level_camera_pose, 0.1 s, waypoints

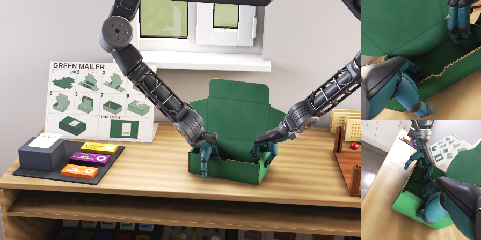R 277 813 1591, -5 100 3, -88 -6 47, 3, tips 15 38 123, 25 55 124, 6 58 123, -10 43 56. L 102 846 1617, 9 99 -7, -39 -3 -92, 73, tips 14 -2 124, 24 -91 126, 5 -91 125, -10 -40 66. Base. Camera 867, 0 38 92, 100 -1 0
R569703648495600503412494547003t500500500i500500500m500500500r500500500 L526712654509599493461497408073t500500500i500500500m500500500r500500500 B500500500

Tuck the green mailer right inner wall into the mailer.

R570703647495600503412495547000t504534482i496487494m499490495 L525715655508599488460492409080i500501500m503488503r500500499
